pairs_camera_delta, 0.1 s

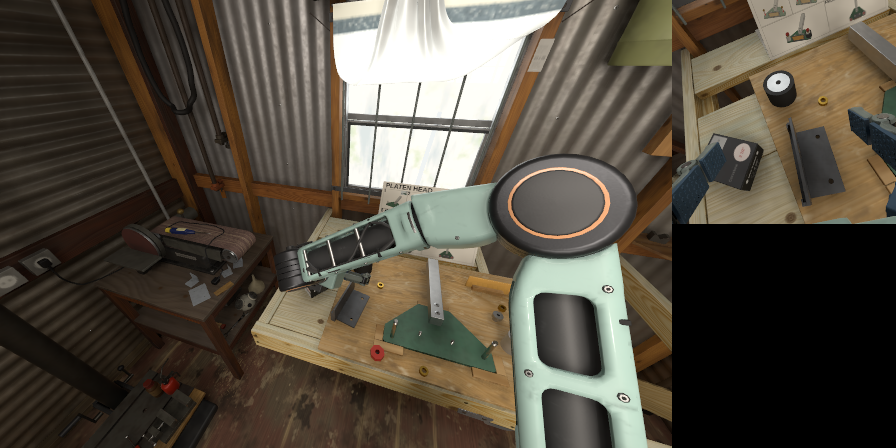R 23 132 666, 35 17 92, 88 27 -39, 138. Base. Camera 688, 0 -81 -58

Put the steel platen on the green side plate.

position x=+0 y=+0 z=+0 rotation rx=-0.1 ry=-0.2 rz=-0.1
